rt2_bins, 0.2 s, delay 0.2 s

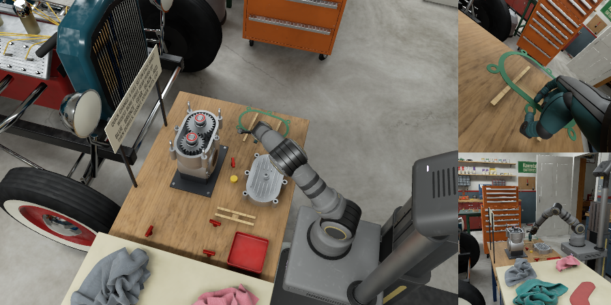R 405 -385 771, 16 -2 -99, -12 -99 0, 13, tips 14 21 90, 14 56 92, 5 36 59. Base. Camera 268 551 2028, 15 -54 -83, -96 -28 1

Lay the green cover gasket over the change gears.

0 129 127 138 126 128 139 221 128 128 128 128 128 128 128 128 128 128 128 128
